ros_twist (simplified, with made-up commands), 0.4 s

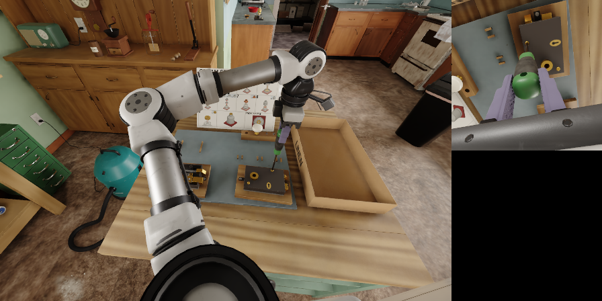R 614 -278 247, 1 -1 -100, -94 34 -1, 31. Base. Camera 248 -17 613, 67 -14 -73, -21 -98 0

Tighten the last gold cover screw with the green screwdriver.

twist: {linear: {x: 0.003, y: -0.007, z: 0.000}, angular: {x: -0.01, y: -0.01, z: -1.14}}
gripper: {position: 0.022}
cmd_vel: {linear: {x: 0.000, y: 0.000}, angular: {z: 0.000}}
